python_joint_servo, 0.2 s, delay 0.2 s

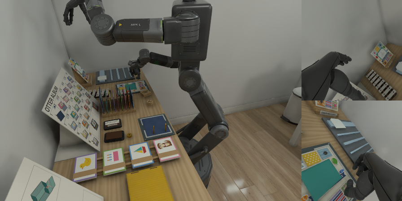R joints -6 9 -27 122 -33 -98 64, 334 -190 849, 4 -3 -100, 72 -70 5, 17, tips 17 24 106, 17 69 107, 7 43 74, -10 41 66, -22 39 60. L joints 89 4 -48 75 43 -105 47, 562 -5 1267, 1 -5 -100, -100 6 -2, 96, tips 15 12 123, 21 -106 124, 4 -106 125, -13 -107 122, -28 -104 102. Torso joints 384. Base. Camera 56 984 1419, 12 -83 -54, -99 -12 -5
right.servo_j([-0.107, 0.152, -0.477, 2.138, -0.582, -1.710, 1.114])
right.gripper.move(0.017)
right.move_thumb(0.017, 0.024, 0.106)
right.move_index(0.017, 0.069, 0.107)
right.move_middle(0.007, 0.043, 0.074)
right.move_ring(-0.010, 0.041, 0.066)
right.move_little(-0.022, 0.039, 0.060)
left.servo_j([1.545, 0.073, -0.835, 1.316, 0.742, -1.828, 0.824])
left.gripper.move(0.096)
left.move_thumb(0.015, 0.012, 0.123)
left.move_index(0.021, -0.106, 0.124)
left.move_middle(0.004, -0.106, 0.125)
left.move_ring(-0.013, -0.107, 0.122)
left.move_little(-0.028, -0.104, 0.102)
torso.move(0.384)
base.move(0.000, 0.000, 0.000)

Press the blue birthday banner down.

right.servo_j([-0.124, 0.201, -0.508, 2.083, -0.563, -1.639, 1.177])
right.move_index(0.017, 0.070, 0.108)
right.move_middle(0.006, 0.044, 0.074)
right.move_little(-0.021, 0.039, 0.060)
left.servo_j([1.544, 0.073, -0.835, 1.317, 0.742, -1.828, 0.825])
